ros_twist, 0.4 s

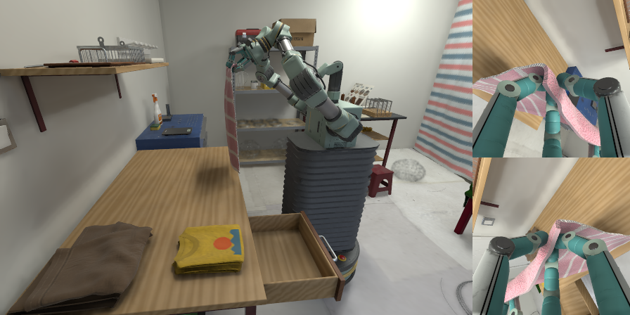R 560 -68 1341, 81 12 -57, -57 -8 -82, 1, tips 0 -12 146, 6 4 144, -5 4 144. L 559 109 1334, 81 -11 -57, 57 -8 82, 1, tips 0 16 144, 5 -1 142, -4 0 140. Base. Camera 648 1193 1379, -8 -92 -39, -100 10 -1

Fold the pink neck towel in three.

right_twist: {linear: {x: 0.000, y: 0.000, z: 0.000}, angular: {x: 0.00, y: 0.00, z: 0.00}}
right_gripper: {position: 0.000}
right_thumb: {thumb_x: 0.000, thumb_y: 0.000, thumb_z: 0.000}
right_index: {index_x: 0.000, index_y: 0.000, index_z: 0.000}
right_middle: {middle_x: 0.000, middle_y: 0.000, middle_z: 0.000}
left_twist: {linear: {x: 0.000, y: 0.000, z: 0.000}, angular: {x: 0.00, y: 0.00, z: 0.00}}
left_gripper: {position: 0.011}
left_thumb: {thumb_x: 0.000, thumb_y: 0.000, thumb_z: 0.000}
left_index: {index_x: 0.000, index_y: 0.000, index_z: 0.000}
left_middle: {middle_x: 0.000, middle_y: 0.000, middle_z: 0.000}
cmd_vel: {linear: {x: 0.000, y: 0.000}, angular: {z: 0.000}}
